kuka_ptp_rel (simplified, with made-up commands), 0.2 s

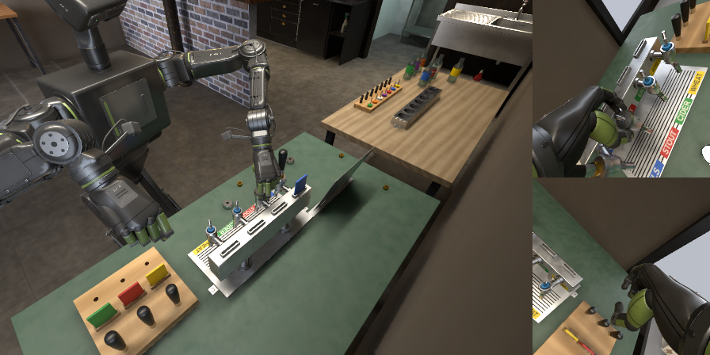R joints 95 65 -69 114 -106 88 -131, 481 -282 1137, 1 1 -100, 100 -2 1, 15, tips 17 26 106, 17 68 108, 6 43 74, -10 41 66, -22 39 59. L joints 104 35 -115 98 86 -36 22, 529 69 971, 0 1 -100, -69 72 0, 40, tips 16 -18 125, 24 -72 126, 6 -73 125, -9 -40 61, -21 -40 55. Torso joints 442. Base. Camera 817 -446 1590, -34 64 -69, 87 49 3

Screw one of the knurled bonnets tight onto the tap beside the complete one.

R: PTP_REL {A1 -0.07, A2 0.16, A3 0.00, A4 0.19, A5 -0.02, A6 -0.09, A7 0.05}
R: GRIP(15.4)
L: PTP_REL {A1 0.25, A2 -0.27, A3 -0.03, A4 2.89, A5 -10.77, A6 -2.80, A7 16.82}
L: GRIP(50.9)
L: SET_thumb({thumb_x -0.4, thumb_y 2.5, thumb_z 0.1})
L: SET_index({index_x 0.0, index_y -4.2, index_z 0.0})
L: SET_middle({middle_x 0.0, middle_y -3.2, middle_z -0.1})
L: SET_ring({ring_x 0.1, ring_y 0.1, ring_z 1.3})
L: SET_little({little_x -0.3, little_y 0.0, little_z 2.3})
